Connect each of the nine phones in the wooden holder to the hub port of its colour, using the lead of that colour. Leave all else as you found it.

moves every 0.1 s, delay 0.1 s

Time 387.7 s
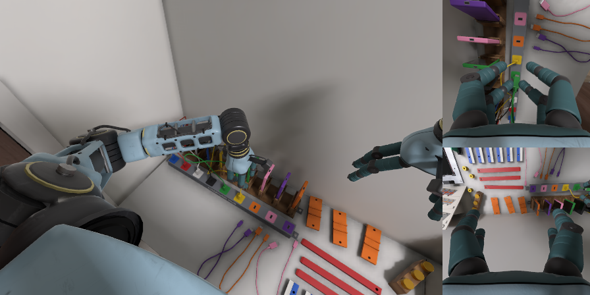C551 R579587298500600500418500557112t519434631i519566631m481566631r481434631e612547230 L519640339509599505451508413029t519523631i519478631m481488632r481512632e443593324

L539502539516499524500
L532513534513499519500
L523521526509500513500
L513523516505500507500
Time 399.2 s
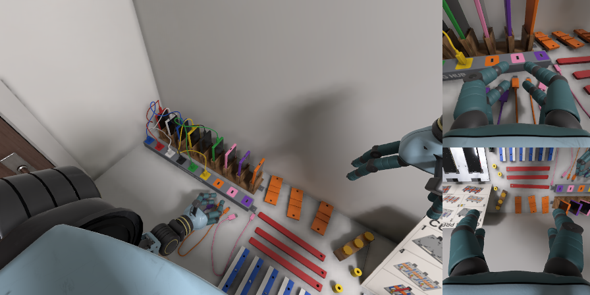C551 R579587298500600500418500557112t519434631i519566631m481566631r481434631e613547230 L495679331566536566571499430022t519519631i519481631m481481631r481519631e417609255

hold
hold
hold
hold
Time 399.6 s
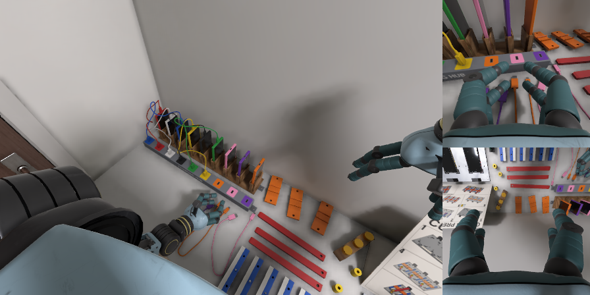C551 R579587298500600500418500558112t519434631i519566631m481566631r481434631e612547231 L495679332566536566571500430022t519519631i519481631m481481631r481519631e416609256

L496503498500499500500
L494505495
L492509491500497500500
L491512489500497500500
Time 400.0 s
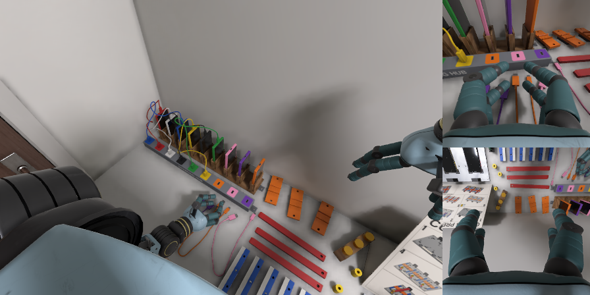C551 R579587298500600500418500557112t519434631i519566631m481566631r481434631e612547231 L494681330565536567572500431022t519519631i519481631m481481631r481519631e417609255

L491514489500497500500
L492514492500497500500
L495512495
L498509498
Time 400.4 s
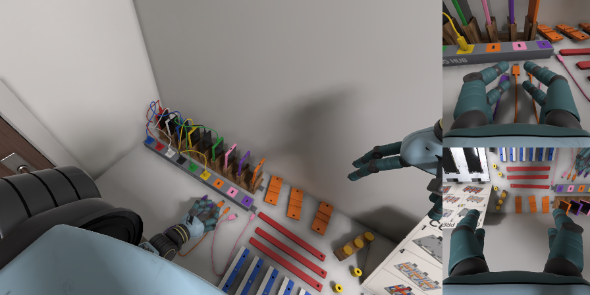C551 R579587298500600500418500557112t519434631i519566631m481566631r481434631e612547231 L491685328562535570575500433022t519519631i519481631m481482631r481519631e419609254

L500507500
L503507503
L506507507
L509507510m500499501
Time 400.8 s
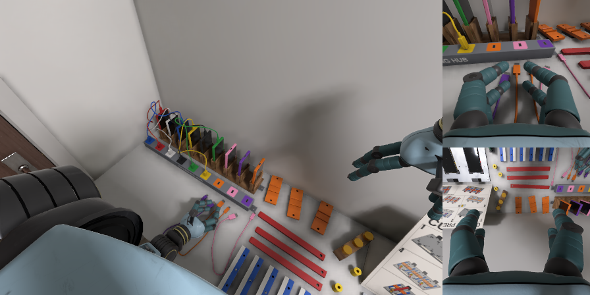C551 R579587299500600500418500557112t519434631i519566631m481566631r481434631e613547232 L492685330562535570575501434022t519519631i519481631m481482630r481519631e420610255

L511507513
L512507514m500496502
L512507513m500495503
L511508512m500494504
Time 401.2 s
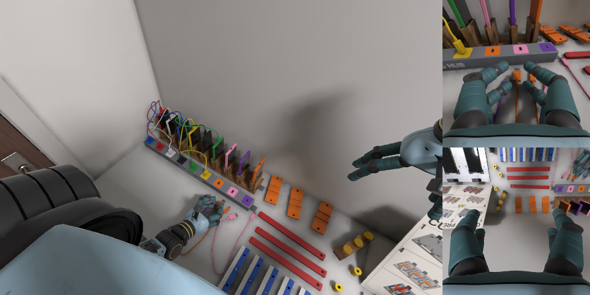C551 R579587299500600500418500557112t519434631i519566631m481566631r481434631e613547232 L495685334562535570575501434022t519519631i519481631m481485629r481519631e423612257

L508508509m500493504
L505507507m500492504
hold
Lm500490504
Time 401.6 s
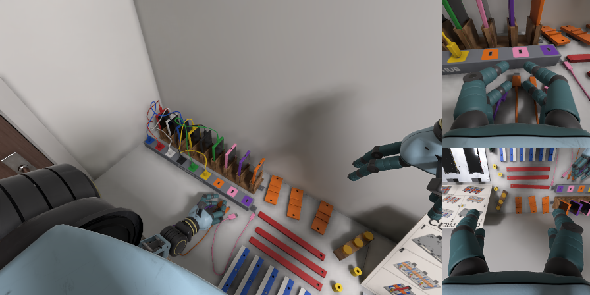C551 R579587299500600500418500557112t519434631i519566631m481566631r481434631e612547232 L497686336561536570575501434022t519519631i519481631m481484630r481519631e425614259

hold
Lm500490503
Lm500489503
hold
L501504503498501500500m500489503
L502503504496502501500m500488503
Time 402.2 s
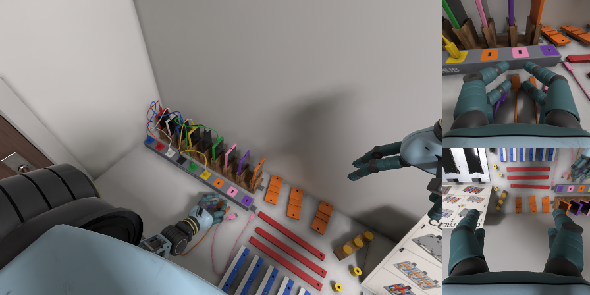C551 R579587299500600500418500557112t519434631i519566631m481566631r481434631e612547232 L497686336561536570575501434022t519519631i519481631m481483631r481519631e424614259

L503502506494503502500
L504500507493503503500
L504499508493504505500m500491502
L504499507493504506500m500494501
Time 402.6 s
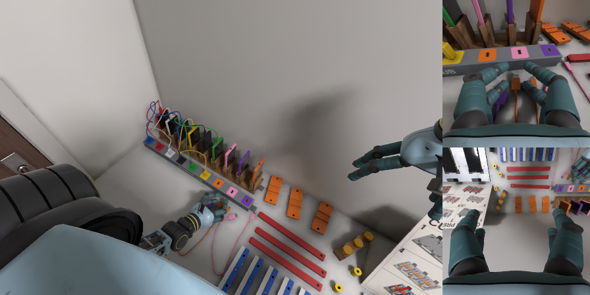C551 R579587298500600500418500557112t519434631i519566631m481566631r481434631e612547231 L499686336562543566573499432022t519519631i519481631m481476633r481519631e423613259

L504500506493504506500m500498500
L503501504494503505500m500506498
L502503502496502504500m500508498
L501505500497502502500m500509498
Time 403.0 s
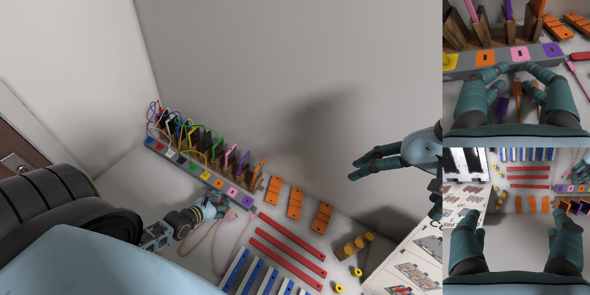C551 R579587298500600500418500557112t519434631i519566631m481566631r481434631e612547231 L500687338561553559570499429022t519519631i519481631m481473633r481519631e423614261

L501505499497502502500m500509498
L501505498496502503500m500510498
L500505497494502504500m500510498
L500505496493503506500m500511497
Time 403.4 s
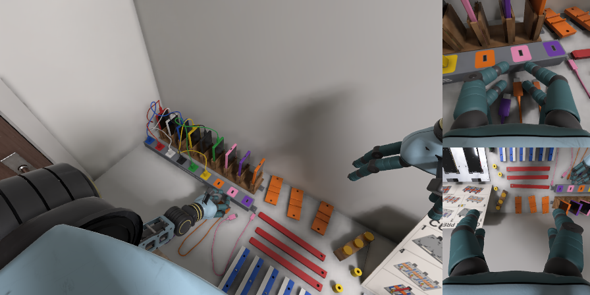C551 R579587298500600500418500558112t519434631i519566631m481566631r481434631e612547231 L500687339560556557569500427021t519519631i519481631m481476632r481519631e424614262

L499505495491504507500m500511497
L498505495491504508500m500511497
L495504494491504508500
L492504492492504508500m500504499
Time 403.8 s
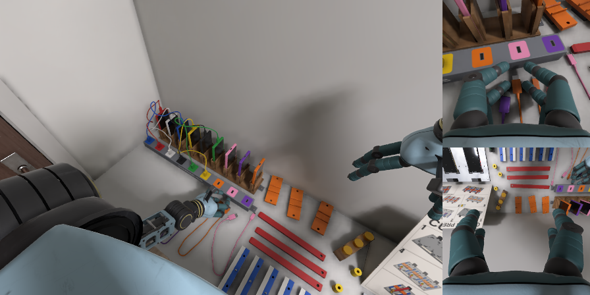C551 R579587298500600500418500557112t519434631i519566631m481566631r481434631e612547231 L500687338557566549566499425021t519519631i519482631m481485629r481518630e422613263

L488504490494503506500m500499501r500502501
L487504489496502504500m500498501
L488504490m500497502r500502502
L490504492m500496502r500502502
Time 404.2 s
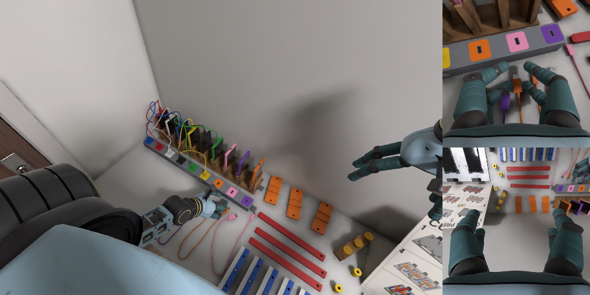C551 R579587298500600500418500557112t519434631i519566631m481566631r481434631e612547231 L496687335554572543563498423022t519519631i519481631m481486630r481518630e419612263

L493504495m500495502
Lr500502501
Lm500495501
L497505498m500494501r500502500
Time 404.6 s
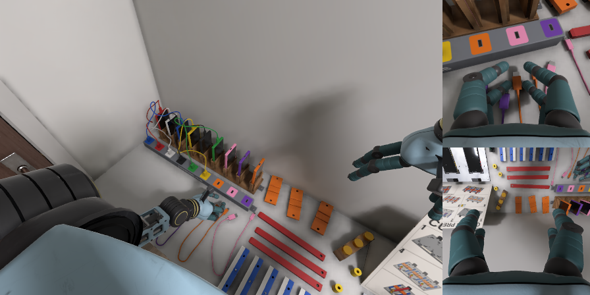C551 R579587298500600500418500557112t519434631i519566631m481566631r481434631e612547231 L495687334554573542563498422022t519519631i519481631m481485630r481519631e418611263

Lm500493501
Lt500496500i500504500m500499501r500497500
L498503498501499501500t500494498i500509497m500507498r500491497
L499501499502498501500t500487495i500520492m500519493r500479492
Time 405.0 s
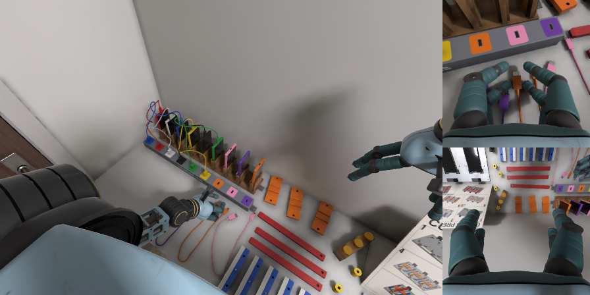C551 R579587298500600500418500557112t519434631i519566631m481566631r481434631e612547231 L495687334554573543563498423016t519516631i519484631m481484630r481518631e418611262

L499501499502496500500t500481490i500529484m500530484r500468483
L500500500502495499500t500486494i500521489m500525488r500473487
L501500500502495498500t500495498i500508496m500519491r500479490
L504500502503494498500t500509505i500488506m500497502r500501502
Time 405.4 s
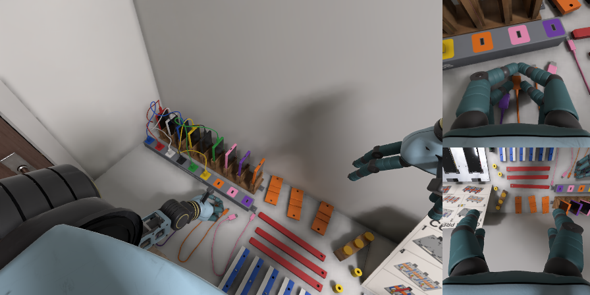C551 R579587298500600500418500557112t519434631i519566631m481566631r481434631e612547231 L495687334552572547567499426000t519508627i519496626m481488630r481514630e422612258

L506500504504493497500t500509504i500487506m500496502
L509500506505493496500
L508501506505494495500t500503501i500494502m500498501
L507501505505495495500
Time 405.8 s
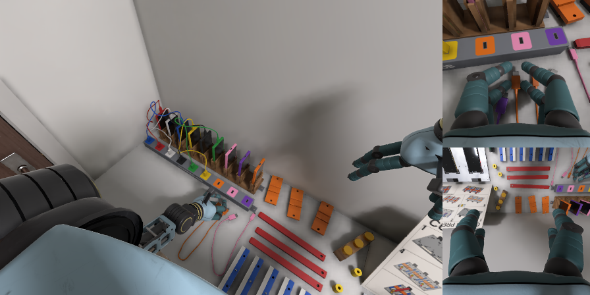C551 R579587298500600500418500557112t519434631i519566631m481566631r481434631e612547231 L498687336551567554573500431015t519516631i519485631m481484631r481515631e428614254

L504501503
Lt500499500
hold
Lm500501500
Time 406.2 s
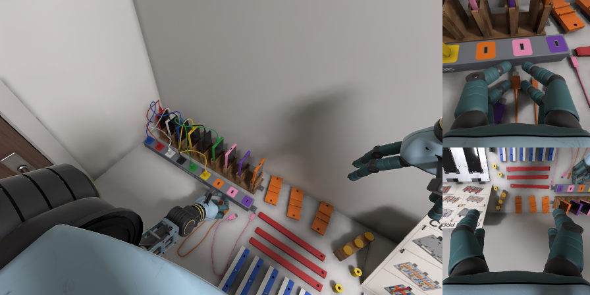C551 R579587298500600500418500557112t519434631i519566631m481566631r481434631e612547231 L499687337551564557574500433014t519515631i519484631m481484632r481515632e430615253

Li500501500
L500501500501500500500t500503500i500497500m500498500r500503500
L500501499503501498500m500497500r500504500
L499501499505501496500
L498501497509502492500m500497500r500504500
L496502497512503489500r500504500
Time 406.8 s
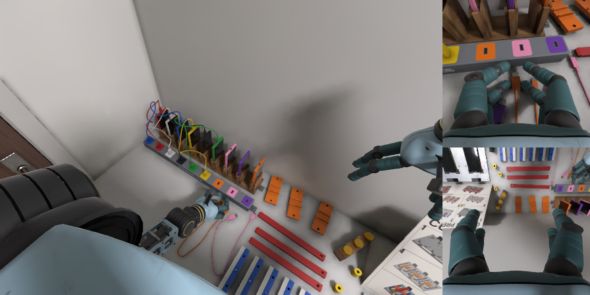C551 R579587298500600500418500557112t519434631i519566631m481566631r481434631e612547231 L499687337554560559574500433020t519518631i519482631m481482631r481517631e427614254

L495502496514503487500
L494503496513503487500r500503500
L495503496510502490500
L497503497507502494500r500501500
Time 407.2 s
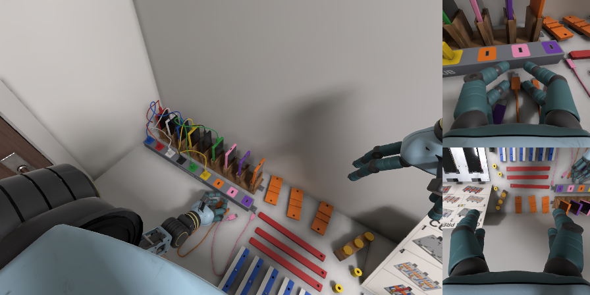C551 R579587298500600500418500557112t519434631i519566631m481566631r481434631e612547231 L498687336563541565572500430020t519518631i519482631m481480631r481519631e422613261

Lm500501500
L499502499501501499500
hold
Lr500500501
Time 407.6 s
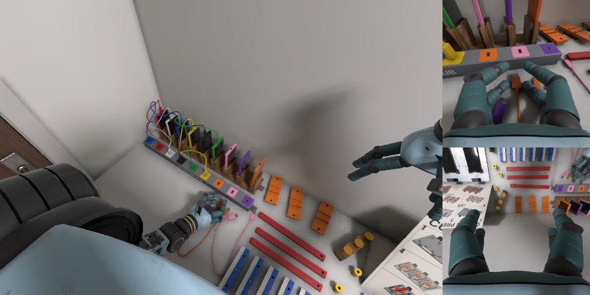C551 R579587298500600500418500557112t519434631i519566631m481566631r481434631e612547231 L497687336566536566571500429020t519518631i519482631m481481631r481520631e422613262

Lm500502500
Lt500495500i500505500m500506500r500496501
L500501499500500500500r500495500
hold
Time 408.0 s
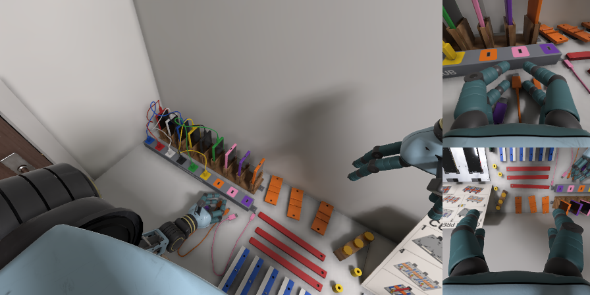C551 R579587298500600500418500557112t519434631i519566631m481566631r481434631e612547231 L497687336566536566571500429014t519515631i519484631m481483632r481519632e422613263

Li500503499m500504499r500496499
Lt500494498i500509497m500510497r500489497
Lt500499500i500501500m500502500r500495500
Lt500501501m500501500r500494500
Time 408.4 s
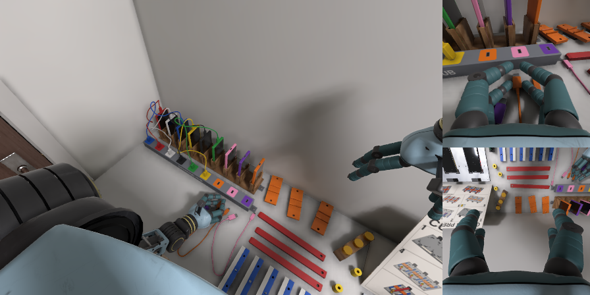C551 R579587298500600500418500557112t519434631i519566631m481566631r481434631e612547231 L497687336566536566571500429004t519510630i519490630m481487631r481517631e422613262

Lt500503501r500494499
Lt500510500i500493500m500509497r500493499
Lt500512500i500494500m500513495r500487495
Lt500513500
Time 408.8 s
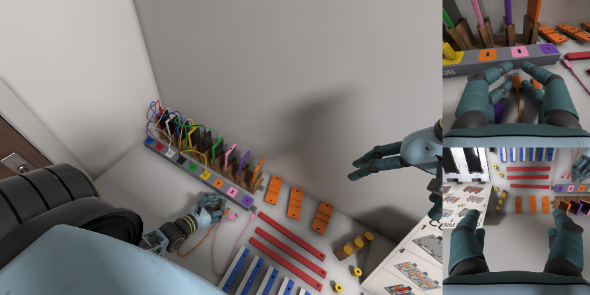C551 R579587298500600500418500558112t519434631i519566631m481566631r481434631e612547231 L497687336566536566571500429019t519519631i519484631m481488631r481517632e422613263

Lt500509500m500510496
Lm500510496
L499501500
Lr499488496
Lr499488496
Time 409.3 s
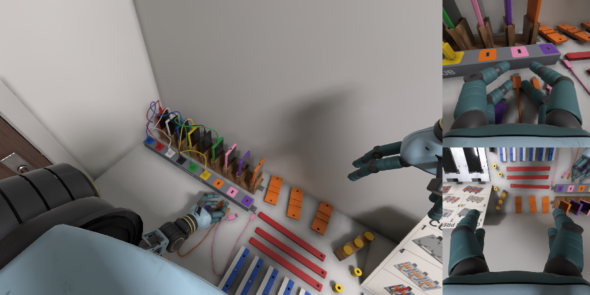C551 R579587298500600500418500557112t519434631i519566631m481566631r481434631e612547231 L497687336566536566571500429030t519528631i519482631m481488631r481516632e422613263

Lr499488496
Lr499488496
Lr499488496
Lr499488496
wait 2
L495494495498503502500
L492488490495506505500
L488484486491511510500
L487485485488515514500
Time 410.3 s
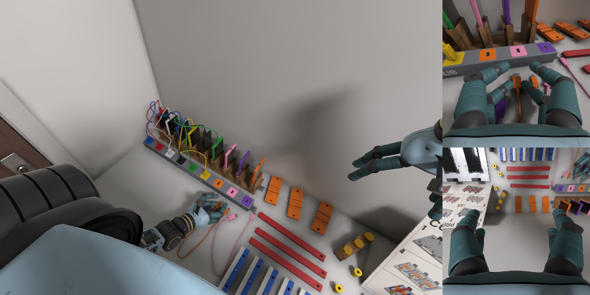C551 R579587298500600500418500557112t519434631i519566631m481566631r481434631e612547231 L495684333568543560566500425030t519528631i519482631m481488631r481516632e415609262

L488486488486520517500
L491488493486523519500
L495490498487525520500
L497492503488526521500
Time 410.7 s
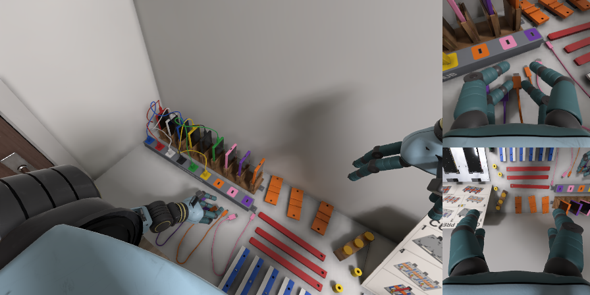C551 R579587298500600500418500558112t519434631i519566631m481566631r481434631e613547231 L493680329568566533545499410030t519528631i519482631m481488631r481516632e403597282

L496493506490526522500
L492493509492525524500
L493493510494525525500
L498491509495526525500
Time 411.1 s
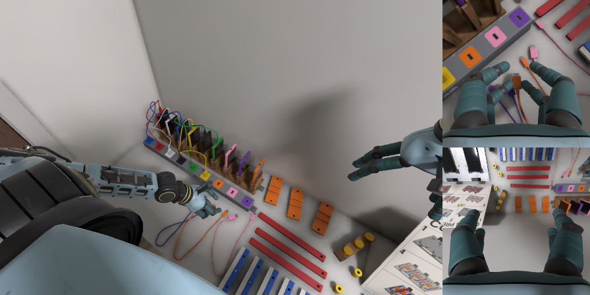C551 R579587298500600500418500557112t519434631i519566631m481566631r481434631e612547230 L491679331552585506516497401030t519528631i519482631m481488631r481516632e406584307

L503491510496526524500
L506492511498525525500
L509493514500524526500
L511493516503524527500
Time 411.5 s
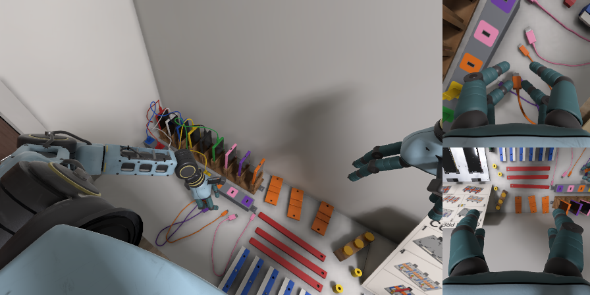C551 R579587298500600500418500557112t519434631i519566631m481566631r481434631e612547231 L492677334524597491486495401030t519528631i519482631m481488631r481516632e415588314

L513493518505523527500
L514494519507523527500
L515495520509522526500
L516496521510522525500
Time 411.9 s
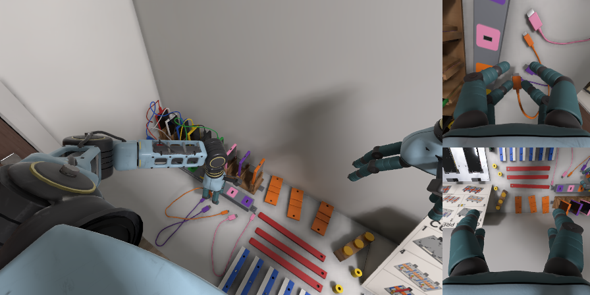C551 R579587298500600500418500557112t519434631i519566631m481566631r481434631e612547230 L495676341490599496461493408030t519528631i519482631m481488631r481516632e432594319

L517500523510520522500
L517503523510517518500
L516504521508512512500
L513505517506508508500
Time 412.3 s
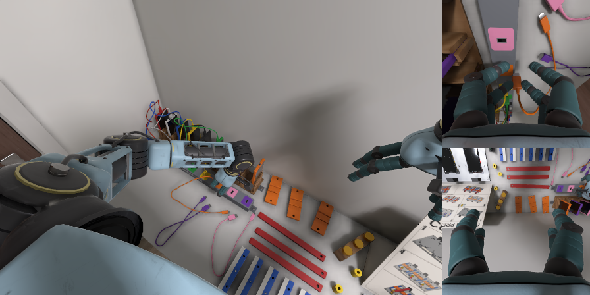C551 R579587298500600500418500557112t519434631i519566631m481566631r481434631e612547230 L499676349468594511444491418030t519528631i519482631m481488631r481516632e448596322

L508503511
hold
hold
hold
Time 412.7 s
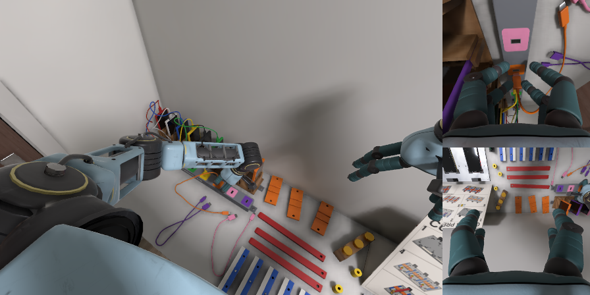C551 R579587298500600500418500557112t519434631i519566631m481566631r481434631e612547230 L501677352465593515442491419030t519528631i519482631m481488631r481516632e453597322

hold
L500500499
L502501497
L504501496500499499500
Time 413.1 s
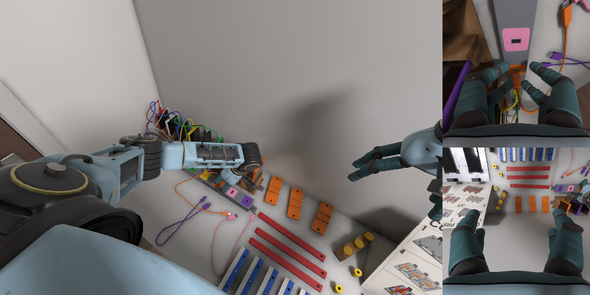C551 R579587298500600500418500557112t519434631i519566631m481566631r481434631e612547230 L502678352466593515442491419030t519528631i519482631m481488631r481516632e453597321

L502502497
L500503498
L498502499
hold
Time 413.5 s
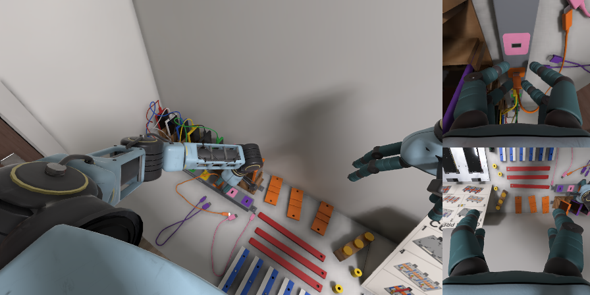C551 R579587298500600500418500557112t519434631i519566631m481566631r481434631e612547230 L502679351466593515442492419030t519528631i519482631m481488631r481516632e454597321

hold
hold
L499500500
L498502501
L498502501
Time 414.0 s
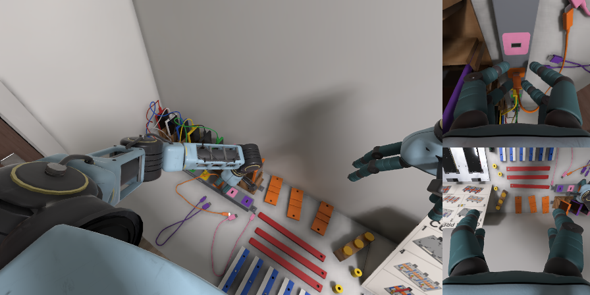C551 R579587298500600500418500557112t519434631i519566631m481566631r481434631e612547230 L502679352466593515442492419030t519528631i519482631m481488631r481516632e454597321

L498502500
L498502499501500498500
L498503499501500497500
L499504499501500497500
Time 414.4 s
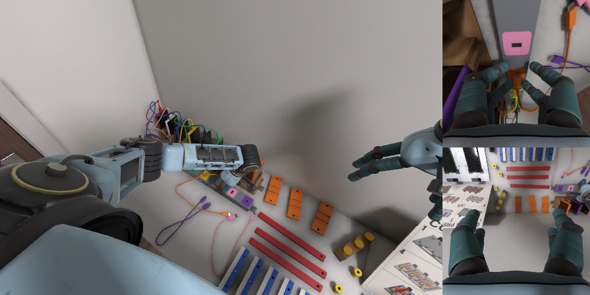C551 R579587298500600500418500557112t519434631i519566631m481566631r481434631e612547230 L501680352468593515442493419030t519528631i519482631m481488631r481516632e452598321

L499504499500500497500
hold
L499502499500500499500i500499501
Li500498501
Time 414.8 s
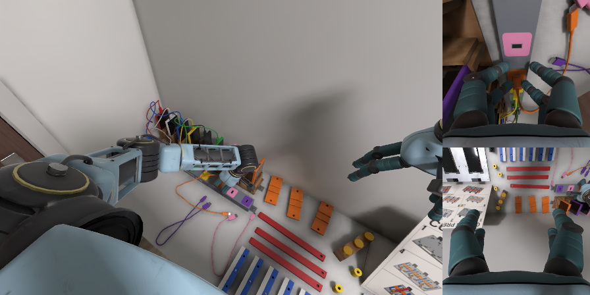C551 R579587298500600500418500557112t519434631i519566631m481566631r481434631e612547231 L502681352470594516442495419029t519528631i519483631m481488631r481516632e452598321

Li500498502
Li500497502
Li500496502
L499504500498500496500i500495502
L497506500494500489500e486497502
L497508500492499485500e479496501
